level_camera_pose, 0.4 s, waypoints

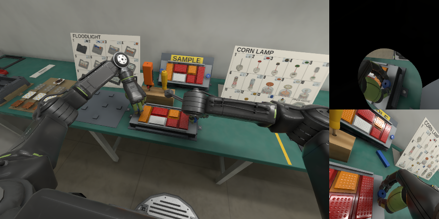R 135 455 349, 0 100 1, 59 -1 81, 18, tips 15 29 124, 23 62 125, 6 62 124, -10 43 56, -22 42 51. L -138 454 405, 0 100 -1, -58 1 81, 17, tips 15 -31 124, 24 -63 125, 5 -63 125, -11 -42 56, -22 -42 51. Base. Head 12 48. Camera 512, 0 75 67, 100 0 0
R534614337500600501559499581018t500500500i500500500m500500500r500500500l500500500 L465614351500600499442501581017t500500500i500500500m500500500r500500500l500500500 B500500500 E500500

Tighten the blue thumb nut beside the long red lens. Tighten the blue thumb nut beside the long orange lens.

R534614337500600500526500597025t499497500i500504500m500504500r500499500l501500500 L466613351500600499417500555025t500504500i500496500m500496500r501501501l501501501
